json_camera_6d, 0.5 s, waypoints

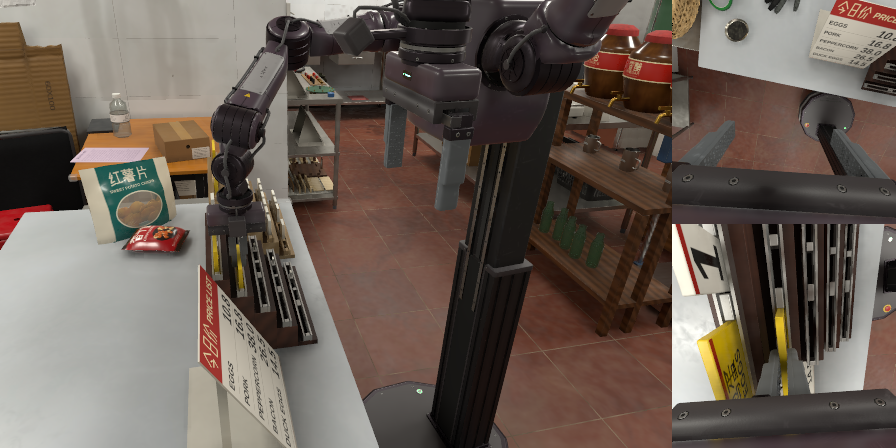R -201 74 1032, -4 89 46, 97 -7 22, 7. L 88 -53 539, -3 89 46, -34 -44 83, 110. Base. Camera 743, 3 -89 -46
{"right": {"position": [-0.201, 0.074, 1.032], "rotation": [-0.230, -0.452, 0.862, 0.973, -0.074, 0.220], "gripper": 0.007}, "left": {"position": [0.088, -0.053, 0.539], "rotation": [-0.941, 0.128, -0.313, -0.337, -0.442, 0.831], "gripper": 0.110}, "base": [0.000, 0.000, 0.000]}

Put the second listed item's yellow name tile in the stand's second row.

{"right": {"position": [-0.201, 0.076, 1.033], "rotation": [-0.229, -0.452, 0.862, 0.973, -0.075, 0.219], "gripper": 0.022}, "left": {"position": [0.087, -0.052, 0.538], "rotation": [-0.941, 0.127, -0.314, -0.337, -0.441, 0.832], "gripper": 0.110}, "base": [0.000, 0.000, 0.000]}
